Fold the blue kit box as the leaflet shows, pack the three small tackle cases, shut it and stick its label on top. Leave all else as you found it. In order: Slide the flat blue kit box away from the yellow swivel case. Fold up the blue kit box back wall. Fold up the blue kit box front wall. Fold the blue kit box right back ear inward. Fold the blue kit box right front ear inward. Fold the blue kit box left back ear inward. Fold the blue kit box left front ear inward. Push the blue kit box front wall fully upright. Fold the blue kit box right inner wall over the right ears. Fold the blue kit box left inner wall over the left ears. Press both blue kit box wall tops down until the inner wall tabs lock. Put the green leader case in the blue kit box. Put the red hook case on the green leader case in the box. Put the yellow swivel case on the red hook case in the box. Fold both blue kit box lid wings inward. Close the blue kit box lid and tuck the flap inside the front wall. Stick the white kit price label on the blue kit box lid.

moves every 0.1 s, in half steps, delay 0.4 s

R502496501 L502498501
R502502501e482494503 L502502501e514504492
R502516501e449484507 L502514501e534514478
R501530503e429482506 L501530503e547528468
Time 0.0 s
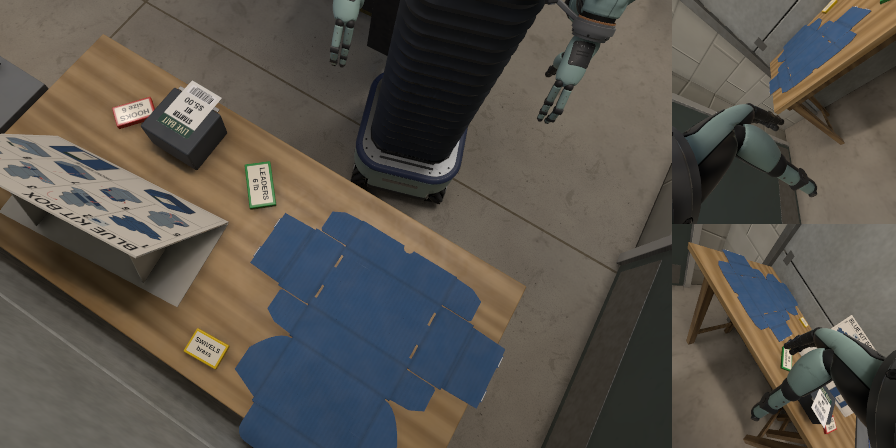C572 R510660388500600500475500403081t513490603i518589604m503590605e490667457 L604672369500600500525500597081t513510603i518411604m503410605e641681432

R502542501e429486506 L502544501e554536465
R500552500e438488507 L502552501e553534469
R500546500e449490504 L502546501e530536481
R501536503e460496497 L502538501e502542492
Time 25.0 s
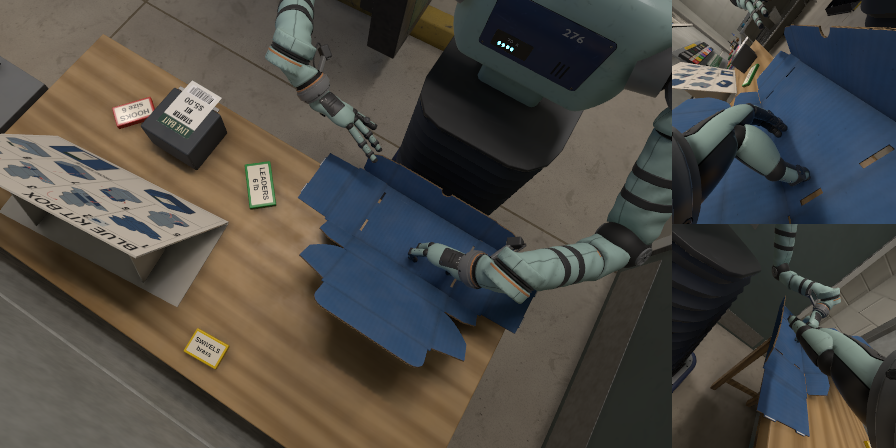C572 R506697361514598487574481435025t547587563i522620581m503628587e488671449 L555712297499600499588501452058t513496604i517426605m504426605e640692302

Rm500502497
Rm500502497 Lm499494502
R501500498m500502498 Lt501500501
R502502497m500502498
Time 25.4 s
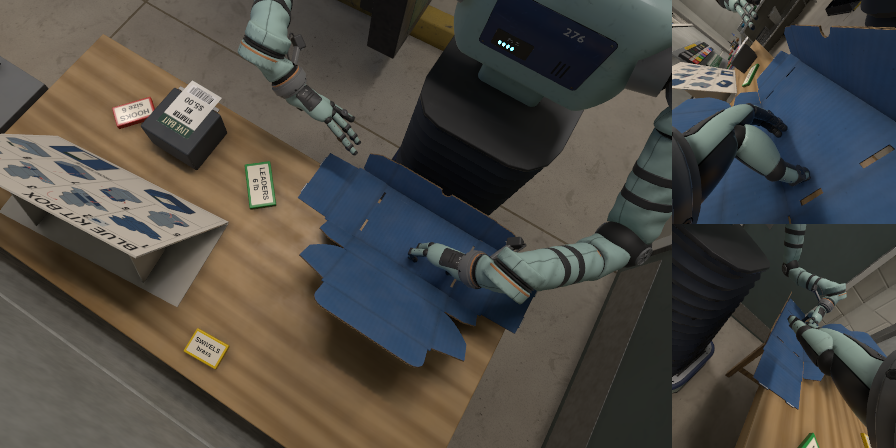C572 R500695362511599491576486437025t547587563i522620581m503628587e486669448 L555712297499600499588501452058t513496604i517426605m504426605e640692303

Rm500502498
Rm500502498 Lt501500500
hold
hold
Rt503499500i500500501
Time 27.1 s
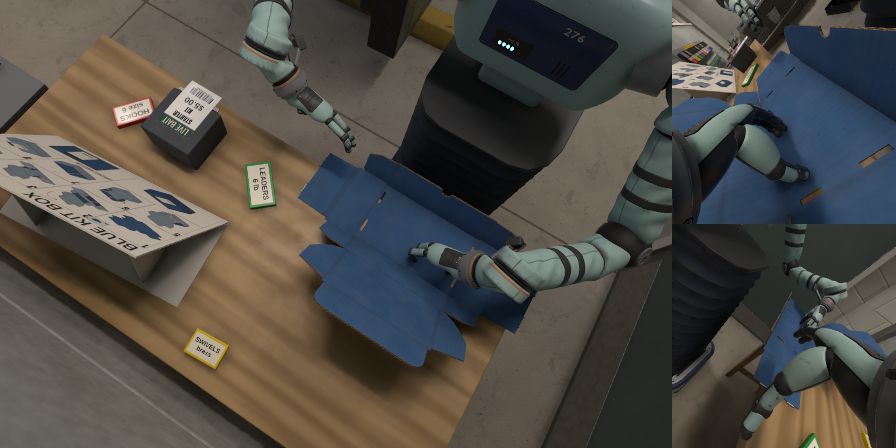C572 R500696362511599491576486437081t515471592i518610590m504610591e486669448 L555712297499600499588500452058t513496605i517426605m503425605e640692302

R480480439529494538500e450454389
R466496428521496527500e472486395
R450516416510498515500e492510404
R438528409504500509500e505522410
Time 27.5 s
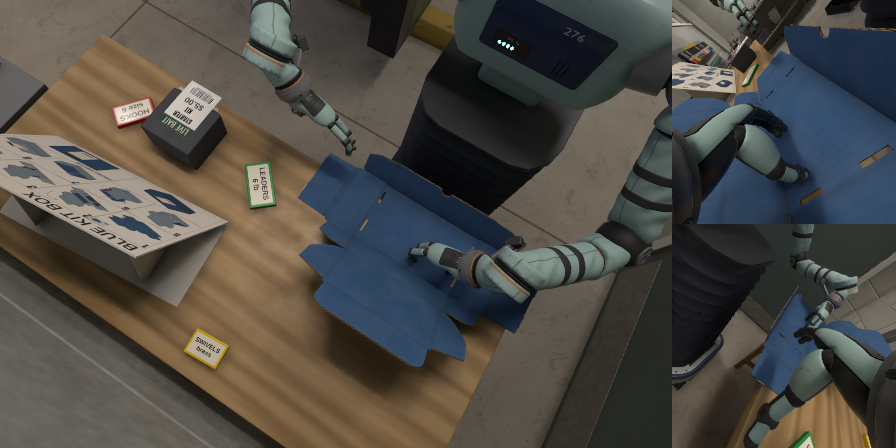C572 R499693357495600503580506440081t513469589i518610590m504610591e476659435 L555712297499600499588500452058t512496605i517426605m503426605e640692302

R433534406503500507500e513526408
R440538409
R456538413496500500500
R486536429491500492500
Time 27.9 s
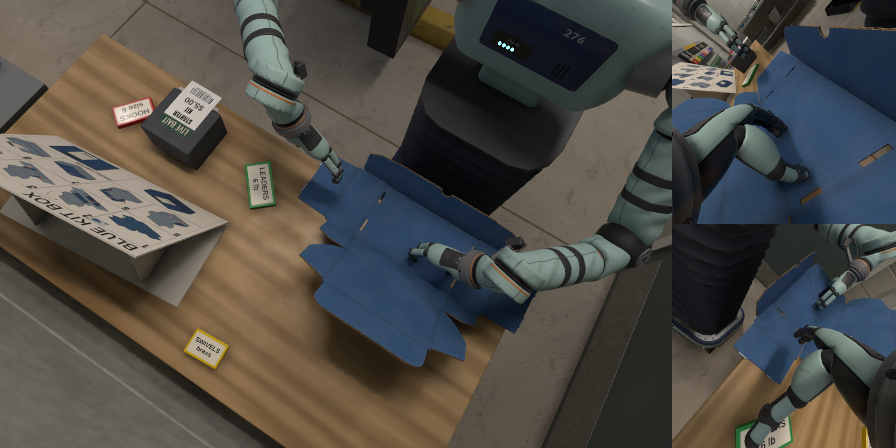C572 R489694341477596517578528444081t513469589i518610590m503610591e472659413 L555712297499600499588501452058t513496604i517426605m503425605e640692302

R518534450484500484500
R536526482482500480500
R543514514483500481500 Lt500501500m499493502
R542504535486500485500
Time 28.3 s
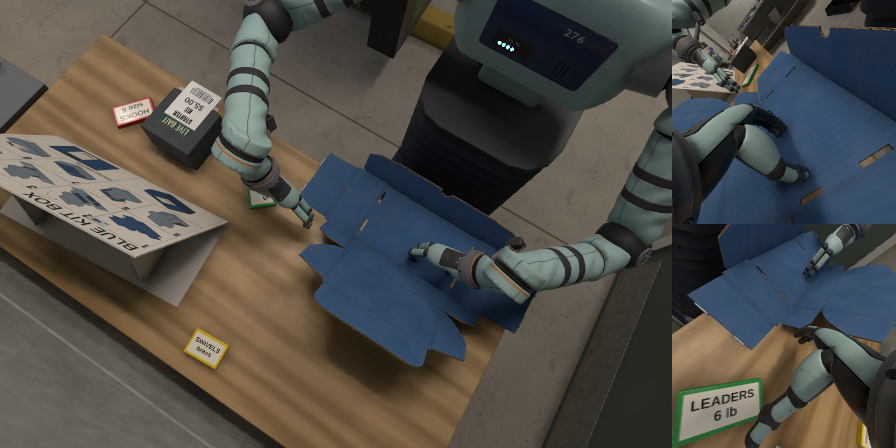C572 R478702324477595518578530444081t512469589i518610590m503610591e476663398 L555712297499600500588501452058t513496604i517426605m504425605e640692302

R541496545491500488500
R546488539495500492500
R555482526 Lm499492502
R560486508e506512506
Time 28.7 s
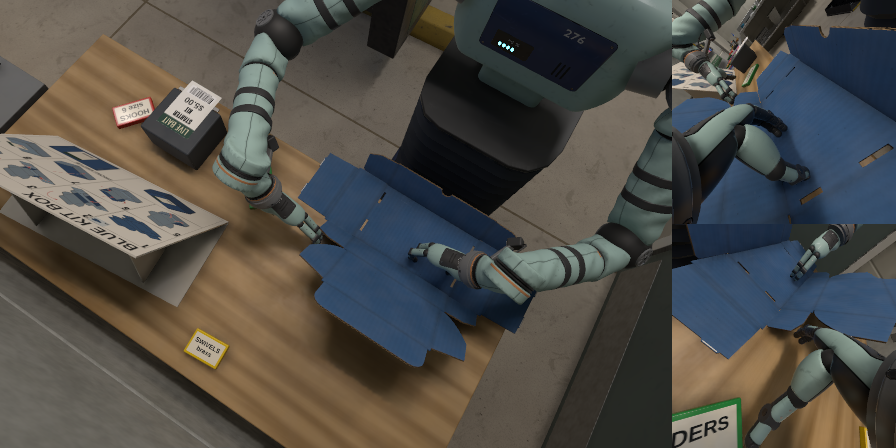C572 R485707319489599508580513442081t512469589i518610590m503610591e479670398 L555712297499600500588501452058t513496604i517426605m504425605e640692302

R564496494
R557504478
R547510468
R533516464m501502499
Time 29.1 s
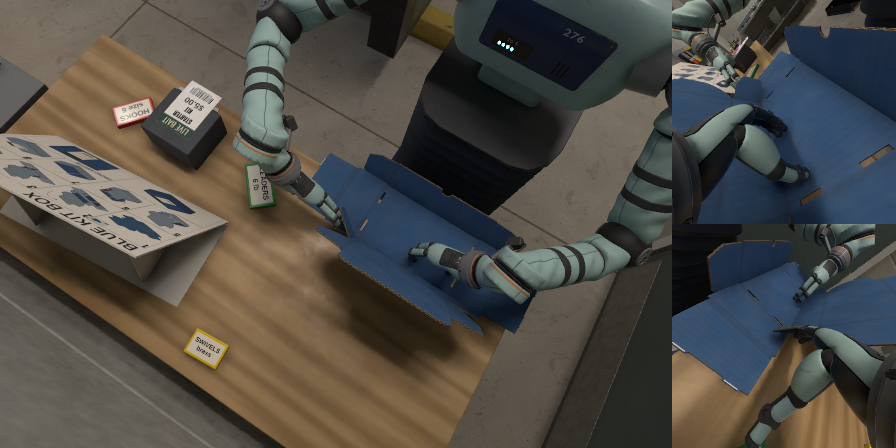C572 R495705327495600503581506441081t512469589i517610590m503610591e479672408 L555712297499600500588501452058t513496604i517426605m503426605e640692303

R521518461
R509514473
R502504489m499502499
hold
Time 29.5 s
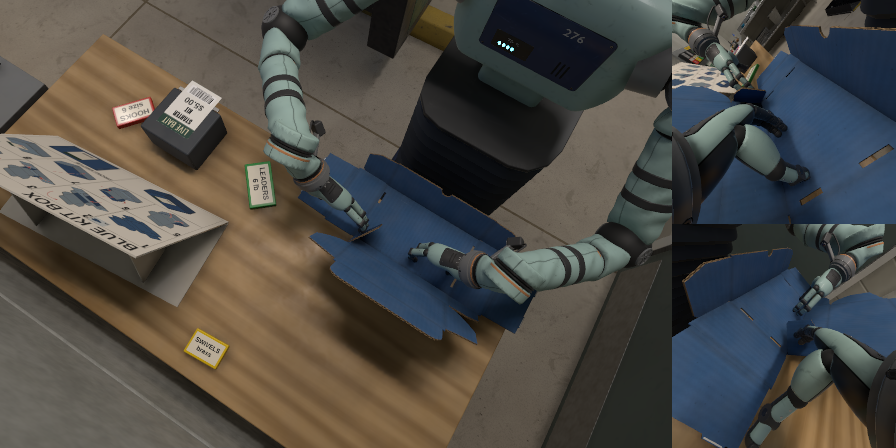C572 R507706323495600503581506441081t512469589i518610590m503609592e482676404 L555712297499600500588501452058t513496604i517426605m503426605e640692302

R500498500m499501499
hold
hold
Lm499492501
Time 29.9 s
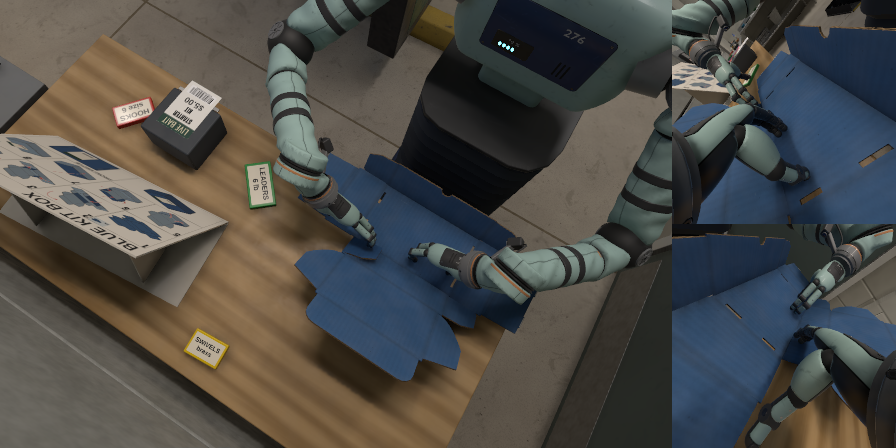C572 R510709318495600503581506441081t512469589i518610590m504611591e484677398 L555712297499600500588501452058t513496604i517426605m503425605e640692302

R498498499m499500500
Lt500501501
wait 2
Rm499499501 Lt500502500
R497494510
R485476537
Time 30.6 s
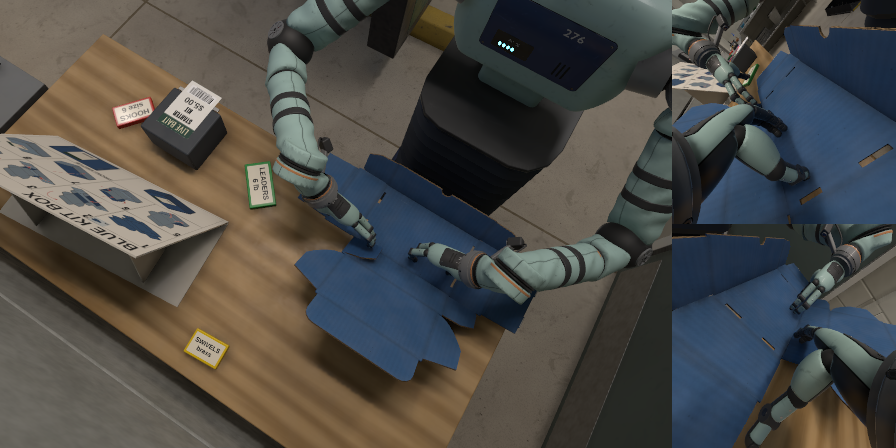C572 R510709318495600503581506441081t512469589i518610590m504612590e484677398 L555712297499600500588501452058t513496604i517426605m503425605e640692302

R473466565
R463478578e482484578
R455490580503500502500e484484577
R443482573510500511500m501500500e476460560
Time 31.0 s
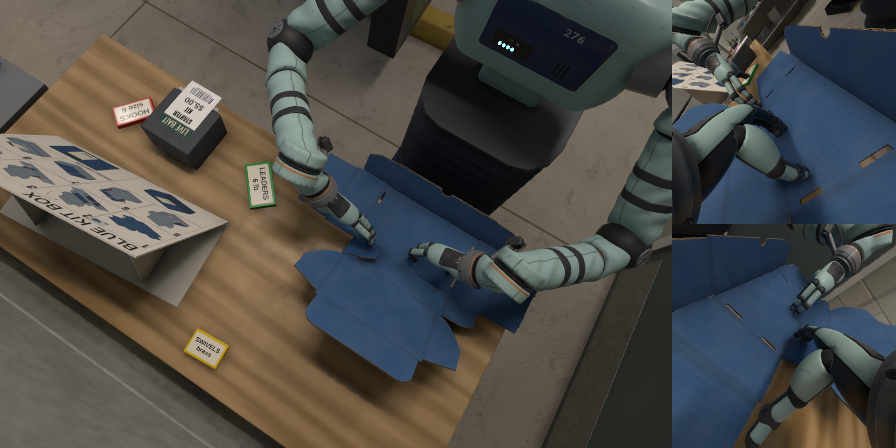C572 R509708320495600503581506441081t512469589i518610590m503611591e482676402 L555712297500600499588500452057t513495605i517426605m503425605e640692302

R447478569512500514500e474450555 Lt500503499
R481494582504500505500e497474582
R519518597494498490500e525504610
R541528606490498482500e545514624 Lm499492502
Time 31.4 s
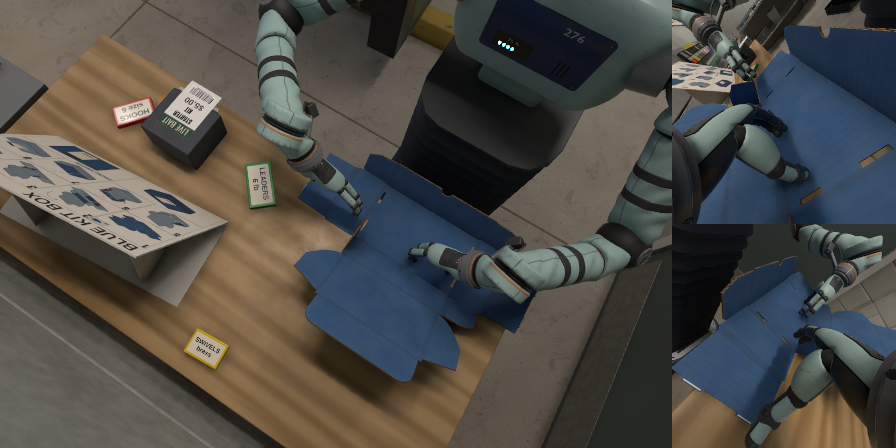C572 R500704337493600504581508441081t512469589i518610590m503611591e478670418 L555712297499600499588500452058t512496605i517426605m503425605e640692302

R554532600490500482500e558518618
R561532574492500486500e559522589
R561528539
R556518501
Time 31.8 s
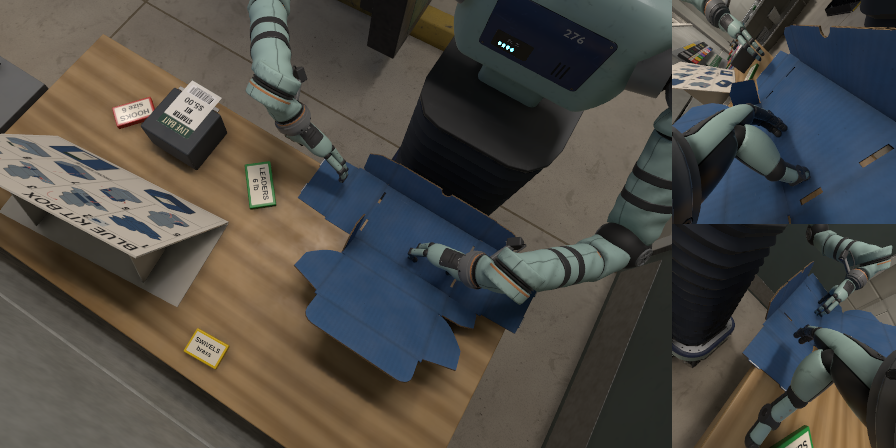C572 R497703353492600505581509442081t512469589i518610590m504611591e479668434 L555712297499600500588501452058t513496604i517426605m504425605e640692302

R541506473505500503500 Lt500502501
R511496455506500506500
R485492447505500508500 Lt501502501m500491502
R476488443503500507500e473504435
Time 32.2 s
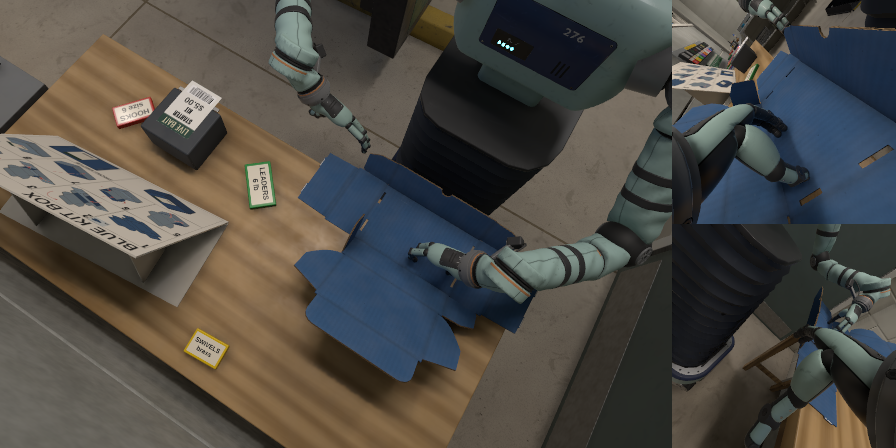C572 R512711369501600498581498441081t512469589i518610590m504611591e491674452 L555712297499600499588501452058t512496604i517426605m503425605e640692302

R480486439502500504500m499500500e479506434
R497484438e484508432
R513486440
R530492446m498501499 Lt500502499
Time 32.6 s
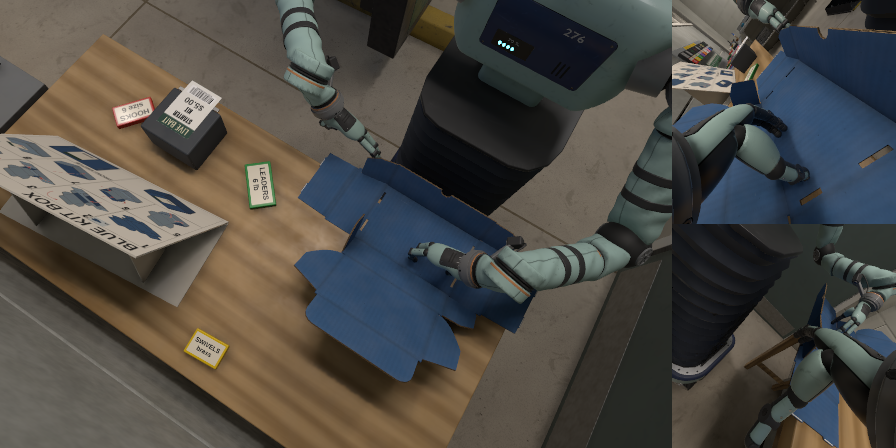C572 R513711360497600502581504442081t512469589i518610590m504611591e486675439 L555712297499600499588500452058t513496605i517426605m503426605e640692302

R544498457
R550500474
R550502490
R547508503e517522491
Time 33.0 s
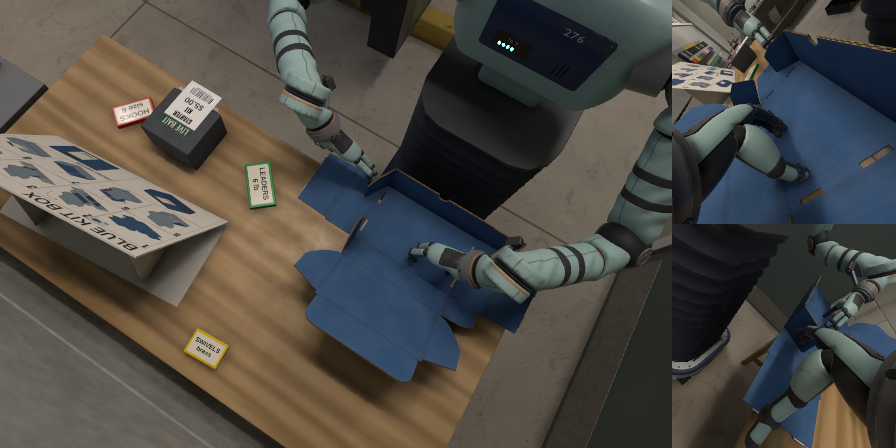C572 R512708348496600503581505442081t512469589i518610590m504610591e483676428 L555712297499600499588500452058t513496605i517426605m504426605e640692302

R537508508m501500501e517520499
R520504505i500502499
Rm501500500
hold
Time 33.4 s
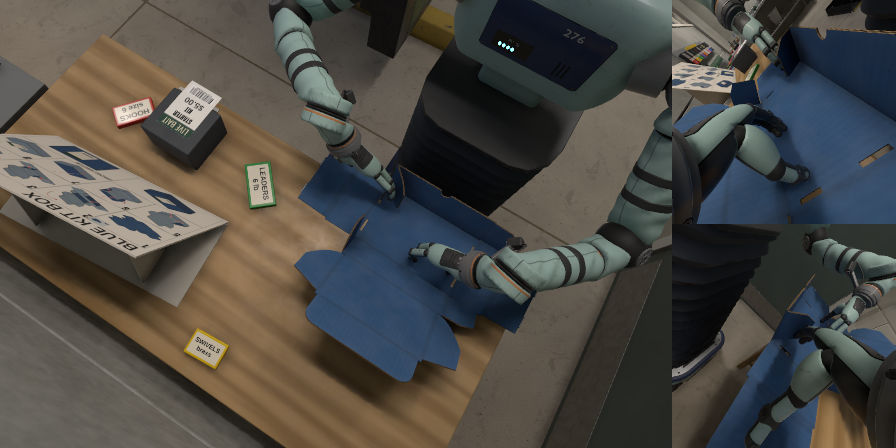C572 R524709342496600503581505442081t512469589i518609590m503611590e485681420 L555712297499600500588501452058t513496604i517426605m504425605e640692302

Lm499491501
hold
R481492496502500501500i501500499
R445482491
